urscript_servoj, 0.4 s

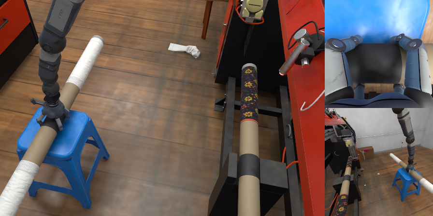R joints 1 -38 29 0 -2 -46, -296 4 511, -17 0 -98, 70 71 -12, 94, tips 0 -59 146, 49 -6 146, -8 50 146, -50 10 146. Torso joints 378. Base. Camera 340 -761 1658, -9 65 -76, 98 20 5
servoj([0.0111, -0.6570, 0.5090, -0.0001, -0.0277, -0.7953])
rq_move(96)
set_thumb([0.000, -0.059, 0.146])
set_index([0.049, -0.006, 0.146])
set_middle([-0.008, 0.050, 0.146])
set_ring([-0.050, 0.010, 0.146])
set_torso([0.378])
set_base([0.000, 0.000, 0.0000])

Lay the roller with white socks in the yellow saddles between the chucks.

servoj([0.0144, -0.7241, 0.6415, 0.0065, -0.0899, -0.7976])
rq_move(122)
set_thumb([-0.001, -0.034, 0.143])
set_index([0.014, 0.021, 0.133])
set_middle([0.012, 0.011, 0.133])
set_ring([-0.010, -0.018, 0.132])
set_torso([0.421])
